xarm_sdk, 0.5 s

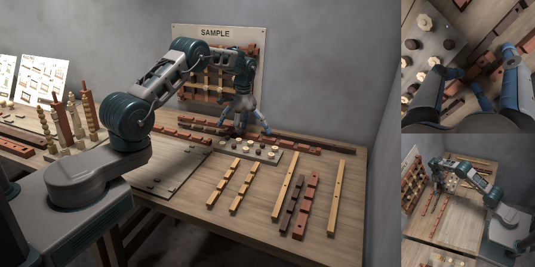R 722 -138 843, 0 0 -100, 99 10 1, 29, tips 0 -24 157, 99 0 155, 0 24 157, -114 0 145. Base. Camera -240 -612 1410, 71 51 -48, 56 -82 -3
arm.set_servo_cartesian([722.1, -137.6, 843.1, 179.7, -0.1, 95.8])
arm.set_gripper_position(152)
arm.move_thumb(0.0, -24.3, 157.5)
arm.move_index(98.7, 0.0, 155.3)
arm.move_middle(0.0, 23.5, 157.4)
arm.move_ring(-114.0, 0.0, 145.2)
base.move(0.0, 0.0, 0.0)

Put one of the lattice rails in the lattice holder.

arm.set_servo_cartesian([730.3, -223.1, 860.0, 175.8, 0.0, 95.8])
arm.set_gripper_position(163)
arm.move_thumb(0.0, -25.3, 157.5)
arm.move_index(122.7, 0.0, 139.1)
arm.move_middle(0.0, 24.4, 157.4)
arm.move_ring(-123.8, 0.0, 138.4)
base.move(0.1, 0.0, 0.0)
